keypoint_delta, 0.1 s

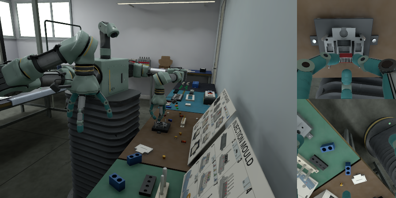R -201 244 615, 0 100 0, -6 0 100, 142, tips 0 -82 147, 71 41 147, -71 41 147. L 74 417 1096, 0 100 0, 23 0 -97, 23, tips 0 19 146, 18 -11 146, -17 -9 145. Base. Camera 485, 1 26 96, 100 -4 0

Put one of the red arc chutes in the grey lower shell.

R500500499500501500500501500 L502518503499500505501500496t500499500i499501499m500500500 B500500500
